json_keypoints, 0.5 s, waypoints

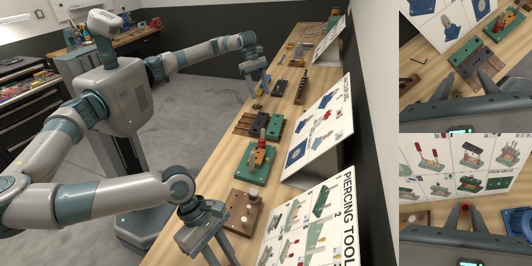R 735 -432 46, 51 -15 -85, -28 -96 0, 31. L 618 327 129, 37 -27 -89, -57 -82 0, 71. Base. Camera 815 -636 629, -41 70 -59, 89 44 -10
{"right": {"points": [673.3, -413.7, 148.0, 741.8, -407.3, 46.5, 727.5, -455.8, 46.4]}, "left": {"points": [573.6, 359.3, 235.3, 592.5, 290.1, 128.8, 644.4, 364.7, 128.4]}, "base": [0.0, 0.0, 0.000]}

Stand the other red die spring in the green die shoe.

{"right": {"points": [669.7, -384.7, 196.6, 736.5, -383.2, 94.9, 725.1, -422.2, 95.0]}, "left": {"points": [573.5, 359.2, 235.3, 592.2, 290.0, 128.9, 644.6, 364.3, 128.6]}, "base": [-0.1, 0.1, 0.000]}
